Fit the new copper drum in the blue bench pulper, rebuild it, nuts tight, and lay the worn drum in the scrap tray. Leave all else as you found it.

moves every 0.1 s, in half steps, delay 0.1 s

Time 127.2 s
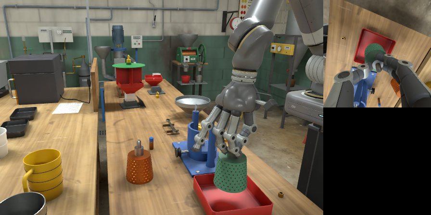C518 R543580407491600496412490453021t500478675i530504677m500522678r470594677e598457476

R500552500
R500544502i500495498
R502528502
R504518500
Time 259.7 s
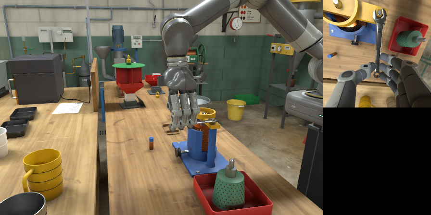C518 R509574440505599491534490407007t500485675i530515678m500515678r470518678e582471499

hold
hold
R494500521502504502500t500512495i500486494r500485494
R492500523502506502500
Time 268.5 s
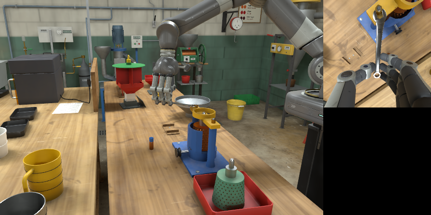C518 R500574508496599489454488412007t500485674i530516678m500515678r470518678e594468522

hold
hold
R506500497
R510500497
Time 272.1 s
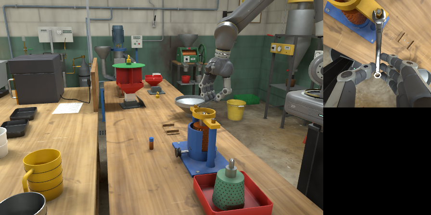C518 R554574514490599508435488575007t500486674i530516678m500516678r470520679e635442492

R523500467500528498500
R521500468498528498500
R520500466498526498500m500487495r500485495
R518500466500524498500
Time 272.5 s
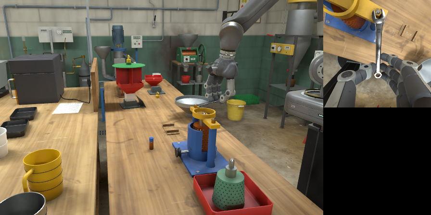C518 R558574509493599510452488587007t500487673i530516679m500517679r470521679e637442490

R514500466500522500500
R512500466498522500500
R510498467498520498500
R509500469498518498500
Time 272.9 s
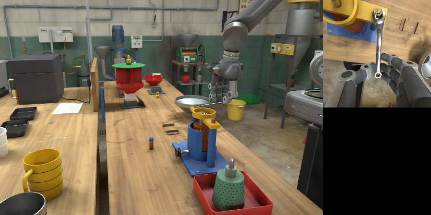C518 R560574504495599511468488594006t500487673i530517679m500517679r470521679e639442488

R507500469498518500500
R506500467500518500500
R505500469500516498500
R504500477498510498500
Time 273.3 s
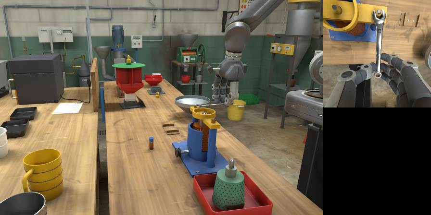C518 R561574500496599512479487597006t500488673i530517679m500517679r470521679e639442487

hold
hold
Rt500514494i500488496m500486495
hold
R500500484500502500500
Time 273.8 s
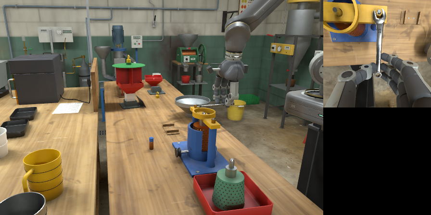C518 R561574499497599511483488598006t500488673i530517679m500518679r470521679e639442487

R502500480500504500500
hold
hold
hold
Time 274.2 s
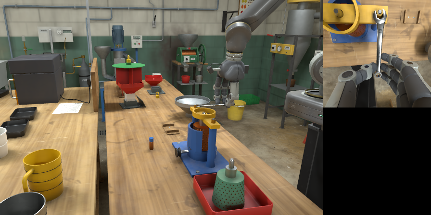C518 R561574498497599512485488598006t500488673i530518679m500518679r470521679e639442487

R500500484498500500500
R500500482498502500500
hold
R500500486500500498500t500512494i500486495m500485494r500484494
hold
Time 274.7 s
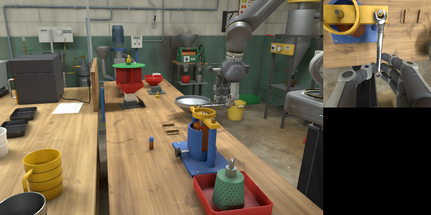C518 R562574497497599511487488598006t500488673i530518679m500518679r470521679e639442487

hold
R500500484498500500500
R500500482498502500500
R500500482500502500500
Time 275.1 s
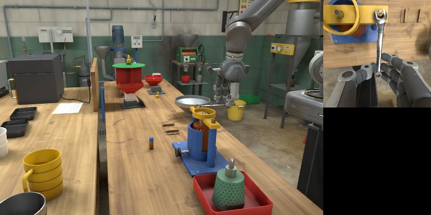C518 R562574496497599511488488599006t500488673i530518679m500518679r470521679e639442487

hold
hold
hold
R498500484498502498500
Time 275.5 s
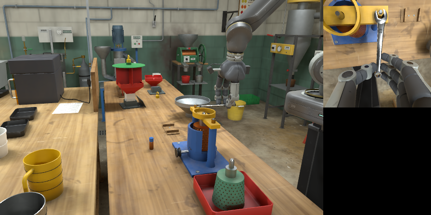C518 R562574496497599512489488599006t500488673i530518679m500518679r470521679e639442487

R498500482498504498500
hold
R498498486500500500500
hold
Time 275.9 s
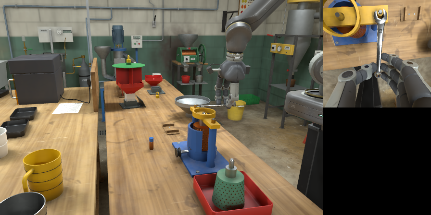C518 R562574495498599512492488599006t500488673i530518679m500518679r470521679e639442487

R498500486
hold
R498500484500500500500
R498500482500502500500
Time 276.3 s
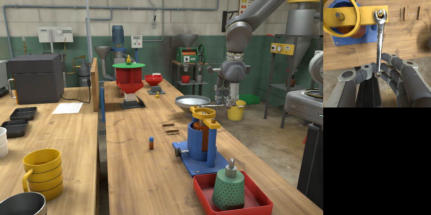C518 R562574495498599512492488599006t500488673i530518679m500518679r470521679e639442487

R498500482
hold
hold
R498500484498502498500t500511495i500485494m500484494
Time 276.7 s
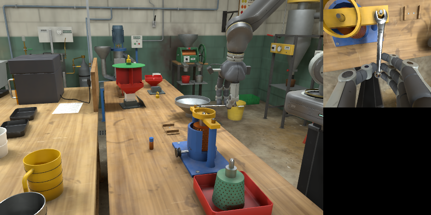C518 R562574494498599512494488599006t500488673i530518679m500518679r470521679e639442486

R498500482498504498500
R498500482500502500500
hold
hold
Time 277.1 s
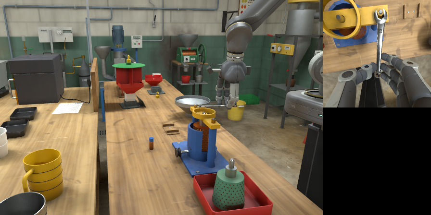C518 R562574493498599512497488599006t500488673i530518679m500518679r470521679e638442487

hold
R498500484498502500500
R498498482498504500500
R498498482
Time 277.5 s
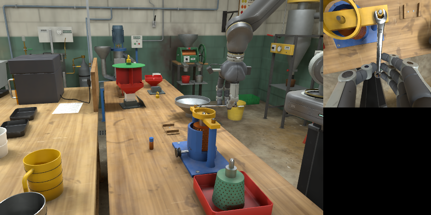C518 R562574493498599512500488599006t500488673i530518679m500518679r470521679e639442486

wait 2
R497500488
hold
R496500484500502500500
R496500480500504500500
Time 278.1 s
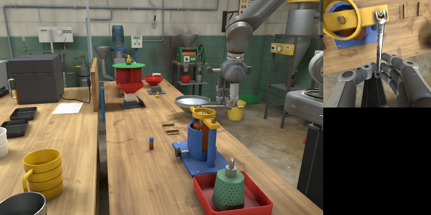C518 R562574492498599512500488599006t500488673i530518679m500518679r470521679e638442486

hold
hold
hold
R496498484498502500500
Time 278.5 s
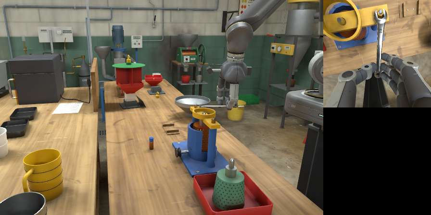C518 R562574491499599512503488599006t500488673i530518679m500518679r470521679e638442486

R496498480498504500500
hold
hold
hold
R496500482500500500500
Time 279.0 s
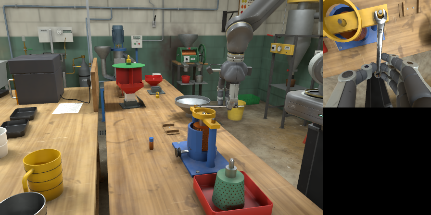C518 R562574491499599512505488599006t500488673i530518679m500518679r470521679e638442486

R496500480500504500500
hold
R496498484t500510495r500483494
hold
hold
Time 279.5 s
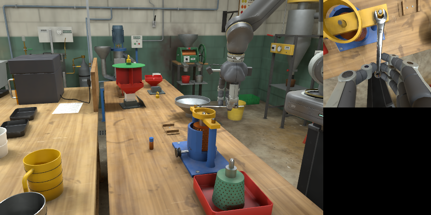C518 R562574490499599512508488599006t500488673i530518679m500518679r470521679e637442486

R496498482498500498500
R496498480498502498500
R496500480500502500500t500513494m500486495r500485495
hold
hold
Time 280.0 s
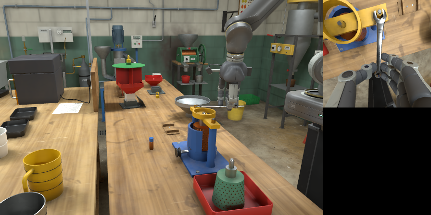C518 R562574490500599512510488599006t500488673i530518679m500518679r470522679e637442487

hold
R497498488498496500500
R498498496498494500500
R498498500498492500500
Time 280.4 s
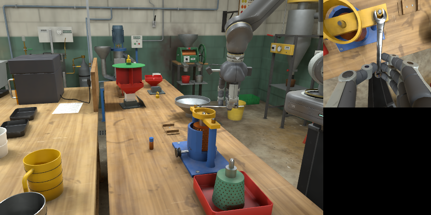C518 R562574490500599512509488599006t500489673i530518679m500518679r470522680e637442487

R499500506500492500500
R499500510500492500500
R499498512500492500500
R501498510i500488495m500488495r500487495
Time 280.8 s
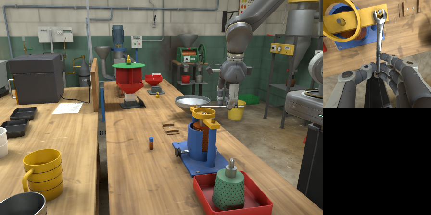C518 R562574492499599512503488599006t500487674i530516679m500516679r470520679e638442487

R503500506
hold
R504500500
hold
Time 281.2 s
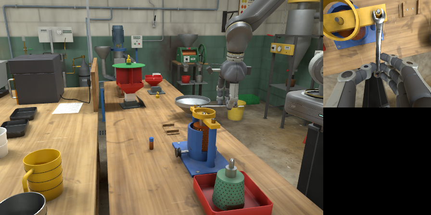C518 R562574493499599512503488599006t500486674i530516678m500516679r470520679e638442486

Rt500516493i500490497m500489496r500488496
hold
R508500503
R515498506500498500500
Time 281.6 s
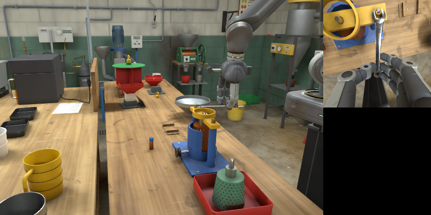C518 R563574493499599512502488599006t500486674i530516679m500516679r470520679e639442486

R521496508
R521490508500498500500
R513474505t500510495i500490496m500490496r500490496
R502464504500498500500t500508496i500494498m500489496r500494498
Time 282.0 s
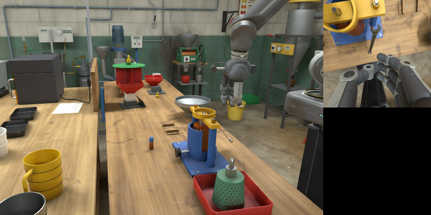C518 R567571494498599512501488599000t500495671i530506675m500512677r470508675e645441484

R493466509500494500500t500493505i500503503m500498501r500503503
R489478511500492500500t500495505i500503504m500497501r500503504
R493490507t500497504m500496500r500501503
Rt500499501i500500501m500497499r500500501
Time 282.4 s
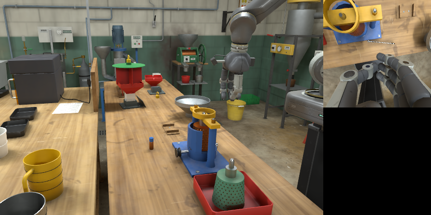C518 R565566496498599511497488599000t500490675i530507678m500511679r470509678e648441483

Rt500509496i500494498m500493497r500495498
Rt500516492i500490496m500489496r500491496
Rt500512494i500493497m500491496r500493497
Rt500506497i500499499m500493497r500499500
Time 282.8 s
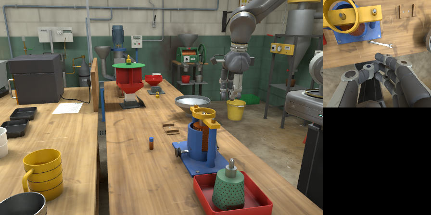C518 R565566496498599512497488599000t500494674i530499675m500511679r470502675e648441483

Rt500496502i500514506m500501501r500514506
Rt500472510i500546511m500523506r500546511
Rt500445511i500589501m500551507r500588500
Rt500430503i500602481m500560502r500600480
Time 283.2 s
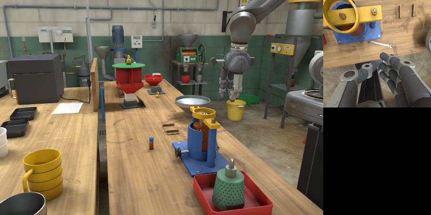C518 R565566496498599512497488599020t500480680i530528685m500524683r470531685e648441483

Rt500442495i500572477m500548496r500571476
Rt500463492i500535481m500535491
Rt500478493i500512491m500520494r500515489
Rt500490496i500510492r500510492
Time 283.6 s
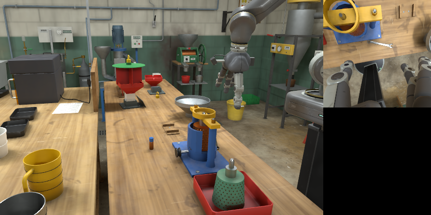C518 R565566496498599512497488599150t500414679i530617664m500587679r470618663e648441483

Rt500495497i500508493m500501499
R498506502500506500500t500507498m500489499
R496514504498516500500t500509499
R493528509498532500500t500510499m500490499
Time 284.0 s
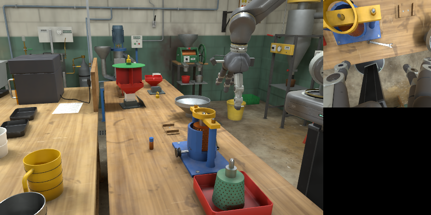C518 R565568496498599511502489599140t500417677i530621660m500580679r470624658e646441484

R490542515496548500500t500508499m500489499
R488554519496562500500t500507499m500488500
R486560522496570500500t500506500m500488500
R486562520496572502500t500507500m500487500
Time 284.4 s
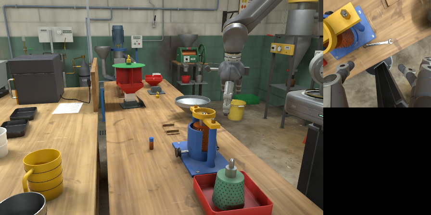C518 R563579500503600508545492589118t500426676i530621661m500567678r470624658e633443490

R486564520496572504500t500507500m500488500
R488564521496572504500t500508500m500488500
R488562521496572504500t500509500m500488500
R486562522496572504500t500509500m500488495
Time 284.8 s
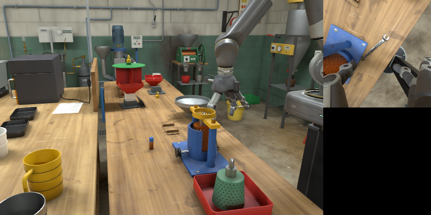C518 R560593505504600503586495551095t500434676i530621661m500552678r470624658e618447497

R488562519499572506500t500510500m500488490
R488558519501568506500t500510500m500486484
R490552515501560506500t500510500m500488487e451522497
R491538511500544504500t500509500m500490493e462518486
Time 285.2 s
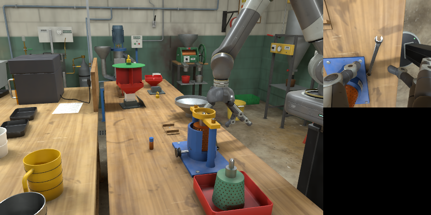C518 R557606509501600500600499502066t500444676i530621661m500534663r470624658e606453499

R495522509500528502500t500511493m500491497e476512483
R498510504500514502500t500512489m500494499e488504485
Rt500511485m500496499e495500491
Rt500513487m500498500
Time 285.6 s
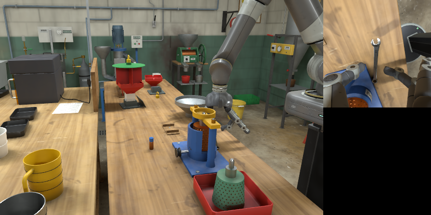C518 R556610510500600500599500488045t500457669i530621661m500526660r470624658e603454497

Rt500510491
Rt500508496
Rt500505499
Rt500501502
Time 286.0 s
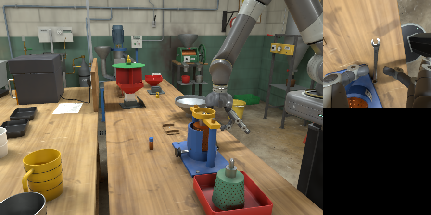C518 R556610510500600500599500488031t500470657i530621661m500525660r470624658e602454496

Rt500503501i500505496
hold
R500506500
R498516502i500501499e484510498
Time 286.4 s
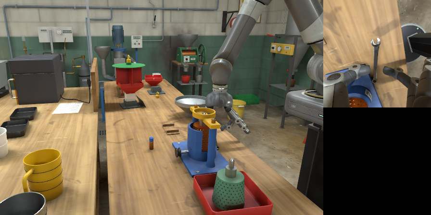C518 R556610510500600500599500489029t500472658i530625657m500525660r470624658e602454496

R498532502e469518495
R498544500500498500500e459526496
R500542500e462524498
R500530500e472520497
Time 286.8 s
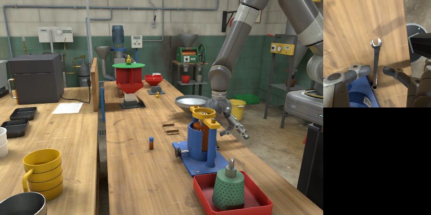C518 R556617510500600500599500489029t500473658i530625657m500525660r470624658e596458496

R500522502e482514498
R500516500e486510498
R500508500e492506499
R500502500e498502498
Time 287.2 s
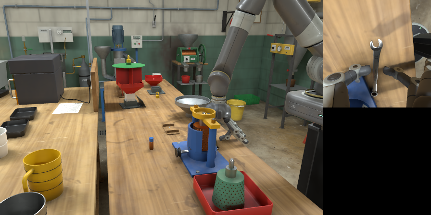C518 R556622510500600500599500489028t500473658i530625657m500525660r470624658e591462495

hold
Rt500502500m500498500
Rt500505500m500495500
hold
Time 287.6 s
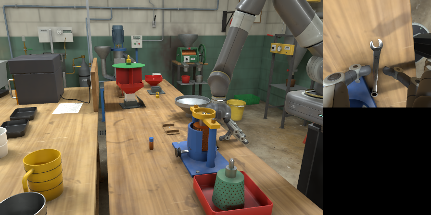C518 R556622510500600500599500489025t500474658i530625657m500523660r470624658e591462495

Rt500504500m500495500
Rt500503500m500495500
Rt500503500m500495500
Rt500503500m500495500
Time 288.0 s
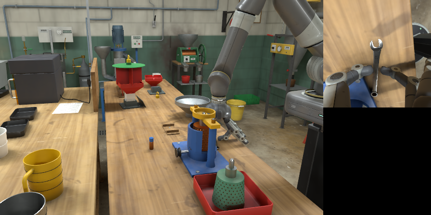C518 R556622510500600500599500489016t500478658i530625657m500517660r470624658e591462495

Rt500504500m500495500
Rt500504500m500495500
Rt500504500m500495500
Rt500500499m500499500
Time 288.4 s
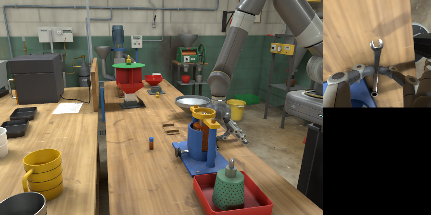C518 R556622510500600500599500489007t500481659i530625657m500512661r470624658e591462495

Rt500501498i500498502m500497497r500500499
Rt500502498i500495504m500495497r500497502
Ri500494505r500495504
Rt500503499i500494505r500497502
Ri500492506r500498502
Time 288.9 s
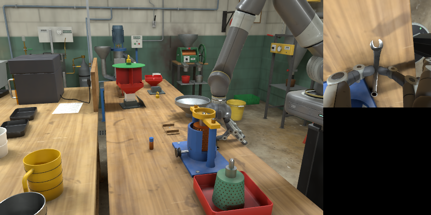C518 R556622510500600500599500489006t500481657i530620661m500511660r470618663e591462495

hold
Rt500503499i500495504m500495498r500499501
R498496500i500495503
R498490500
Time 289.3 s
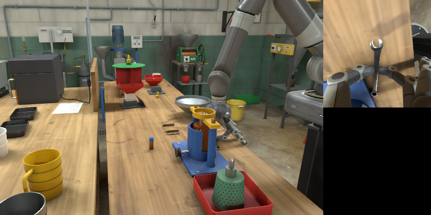C518 R556622510501600500599499489006t500482658i530613667m500511660r470617664e591461495

R498484500t500504499i500499501r500498501e511490487
R500480500i500499501e512488483
R500478500e517488486
R500478500i500500499m500494497r500496502
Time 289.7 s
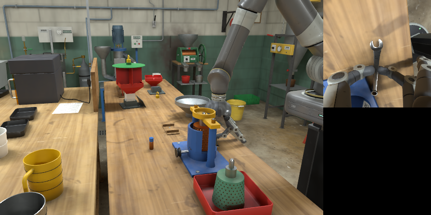C518 R556619510500600500599500489006t500482658i530610668m500511660r470614665e593460493

R502484500i500501499r500494504
Ri500499500r500494504
hold
Ri500497502r500497502
